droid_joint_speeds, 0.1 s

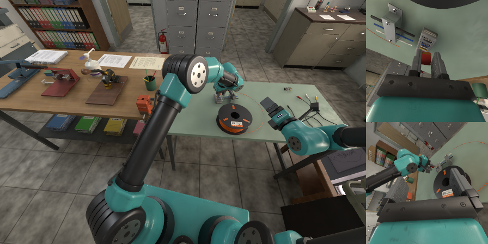R joints 22 15 134 129 52 46, 523 -264 262, 92 36 -15, 18 -74 -64, 94. L joints -27 62 75 -38 43 81, 766 -68 98, 28 -1 -96, -46 87 -15, 23. Camera 42 17 693, 59 13 -80, 22 -98 0

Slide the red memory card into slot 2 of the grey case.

[0.00, 0.00, 0.00, -0.01, 0.00, 0.01, 0.00, -0.05, 0.06, 0.21, -0.83, -0.04, 0.29, 0.77]
